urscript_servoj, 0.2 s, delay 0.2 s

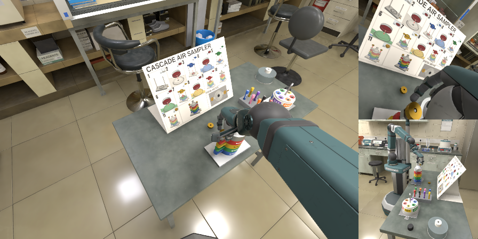R joints -71 1 114 28 0, 204 471 974, 0 0 -100, 32 95 0, 15, tips 6 27 125, 24 68 125, 7 44 70. Torso joints 477. Base. Head 70 52. Camera -34 244 1422, 21 58 -79, 94 -34 0
servoj([-1.2441, 0.0138, 1.9961, 0.4858, 0.0031])
rq_move(216)
set_thumb([0.006, 0.027, 0.125])
set_index([0.024, 0.068, 0.125])
set_middle([0.007, 0.044, 0.070])
set_torso([0.477])
set_base([0.000, 0.000, 0.0000])
set_head([1.2209, 0.9075])

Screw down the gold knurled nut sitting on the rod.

rq_move(255)
set_thumb([0.008, 0.046, 0.123])
set_index([0.024, 0.049, 0.121])
set_middle([0.007, 0.044, 0.069])
set_base([0.000, 0.000, -0.0005])
